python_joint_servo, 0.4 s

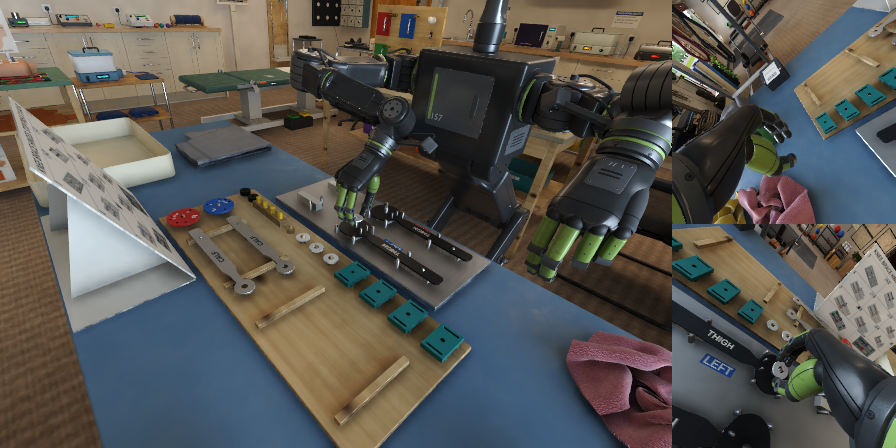R joints 94 14 -99 111 -128 87 -80, 452 27 59, 3 -1 -100, 100 1 3, 24, tips 15 28 124, 24 67 125, 6 66 125, -10 42 58, -22 41 53. L joints 86 78 -68 108 76 -76 30, 479 392 181, 0 1 -100, -100 -1 0, 24, tips 15 -27 125, 24 -67 125, 6 -67 125, -10 -40 66, -21 -39 60. Torso joints 324. Base. Camera 905 456 440, -57 -62 -55, -76 65 4
right.servo_j([1.635, 0.250, -1.734, 1.934, -2.236, 1.513, -1.401])
right.gripper.move(0.024)
right.move_thumb(0.015, 0.028, 0.124)
right.move_index(0.024, 0.067, 0.125)
right.move_middle(0.006, 0.066, 0.125)
right.move_ring(-0.010, 0.042, 0.058)
right.move_little(-0.022, 0.041, 0.053)
left.servo_j([1.507, 1.366, -1.178, 1.885, 1.332, -1.330, 0.522])
left.gripper.move(0.024)
left.move_thumb(0.015, -0.027, 0.125)
left.move_index(0.024, -0.067, 0.125)
left.move_middle(0.006, -0.067, 0.125)
left.move_ring(-0.010, -0.040, 0.066)
left.move_little(-0.021, -0.039, 0.060)
torso.move(0.324)
base.move(0.000, 0.000, 0.000)

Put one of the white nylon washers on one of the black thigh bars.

right.servo_j([1.619, 0.247, -1.750, 1.930, -2.257, 1.504, -1.392])
right.gripper.move(0.009)
right.move_thumb(0.015, 0.033, 0.123)
right.move_index(0.023, 0.064, 0.124)
right.move_middle(0.006, 0.064, 0.124)
right.move_little(-0.021, 0.040, 0.054)
left.move_thumb(0.015, -0.027, 0.124)
left.move_little(-0.021, -0.039, 0.059)
